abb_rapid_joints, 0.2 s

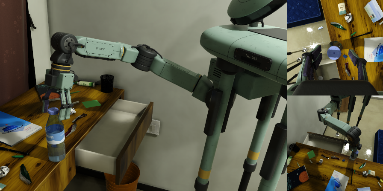R joints -35 106 -81 66 -73 89 164, 397 627 955, -16 23 -96, 85 52 -2, 80. Torso joints 568. Camera -460 786 1432, 77 -47 -43, -49 -87 7
MoveAbsJ [-35.0,106.2,-80.6,66.4,-72.8,89.5,163.8], vmax, fine, tool0;
g_MoveTo 79.7;
Set_torso [567.9];

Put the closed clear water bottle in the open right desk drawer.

MoveAbsJ [-27.5,100.5,-77.4,76.1,-73.3,80.0,162.3], vmax, fine, tool0;
g_MoveTo 83.3;
